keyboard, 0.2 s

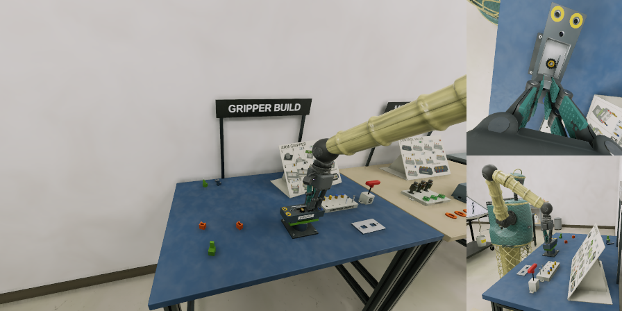R 332 431 520, 0 100 -1, -20 1 98, 13. Base. Camera 559, 0 39 92, 100 0 0

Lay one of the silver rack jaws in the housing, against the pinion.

> z14
